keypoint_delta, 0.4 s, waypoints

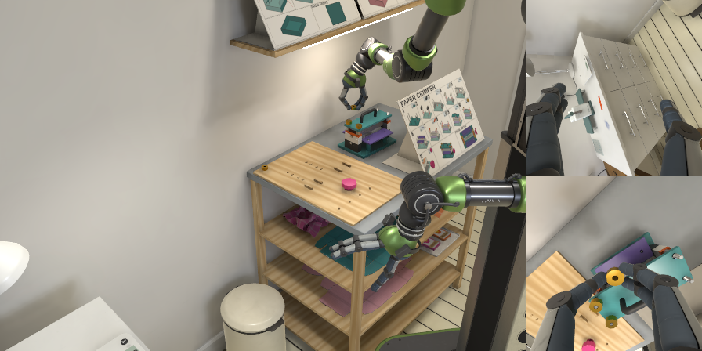R 311 838 1855, 2 100 9, 98 -3 18, 16, tips 0 -18 145, 12 15 146, -12 16 147. L 170 798 869, -76 65 -1, 65 76 1, 126, tips 0 75 145, 12 -74 147, -12 -74 147. Base. Camera 996, -3 52 85, 100 6 0

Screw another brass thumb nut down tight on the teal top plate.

R600486505517500488483500496t500507498i500495499m500492498 Li500500500m500500500 B500500500
